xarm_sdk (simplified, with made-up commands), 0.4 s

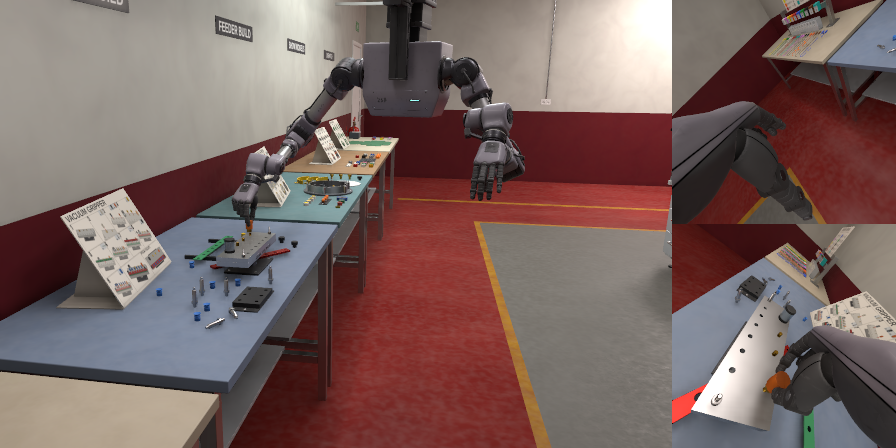R 368 -458 132, 0 0 -100, 100 7 0, 9, tips 14 30 124, 22 63 125, 5 45 63, -12 43 56, -28 40 51. L 498 375 335, 0 0 -100, -100 0 0, 96, tips 15 12 123, 26 -105 124, 5 -106 125, -16 -106 122, -40 -102 103. Base. Camera 2029 629 615, -89 -40 -24, -41 91 1
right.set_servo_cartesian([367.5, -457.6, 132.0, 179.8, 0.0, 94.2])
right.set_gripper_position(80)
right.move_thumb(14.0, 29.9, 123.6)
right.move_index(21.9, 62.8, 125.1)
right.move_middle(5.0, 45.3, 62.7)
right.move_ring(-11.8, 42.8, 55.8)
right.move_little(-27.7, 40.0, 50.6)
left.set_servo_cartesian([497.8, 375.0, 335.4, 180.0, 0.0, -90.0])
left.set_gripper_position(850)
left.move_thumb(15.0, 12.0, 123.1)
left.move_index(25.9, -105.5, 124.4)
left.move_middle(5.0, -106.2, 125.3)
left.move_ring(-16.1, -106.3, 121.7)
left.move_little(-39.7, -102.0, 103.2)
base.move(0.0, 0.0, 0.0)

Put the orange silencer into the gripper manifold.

right.set_servo_cartesian([366.3, -455.2, 123.5, 179.8, 0.0, 94.2])
right.set_gripper_position(0)
right.move_thumb(19.0, 44.9, 119.6)
right.move_index(20.9, 47.5, 119.8)
right.move_middle(5.0, 44.5, 63.2)
right.move_ring(-11.7, 42.8, 55.7)
right.move_little(-27.3, 39.3, 51.0)
left.set_servo_cartesian([497.7, 375.2, 335.5, 180.0, 0.0, -90.0])
left.move_index(25.9, -105.4, 124.4)
base.move(0.1, 0.0, 0.0)
